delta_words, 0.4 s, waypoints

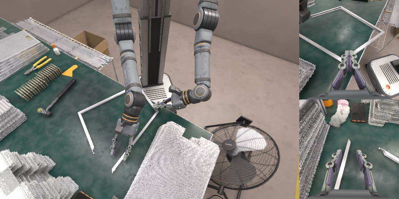R -114 640 165, -28 65 -70, -92 1 38, 44. L 45 648 396, -82 57 5, 6 0 100, 0. Camera 1436, 1 83 56, 100 -1 0

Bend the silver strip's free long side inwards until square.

R down 14 away 6 cw 2 tipleft 1 L down 7 away 1 tipright 1
